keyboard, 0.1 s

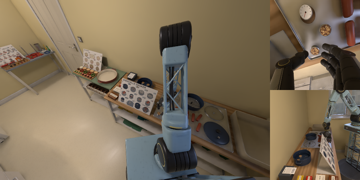R 278 851 480, -6 100 -5, 60 0 -80, 42, tips 0 -34 176, 30 32 178, 0 31 178, -30 32 178. Base. Camera 933, 0 74 67, 100 0 0

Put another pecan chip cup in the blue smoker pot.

> a1 f11
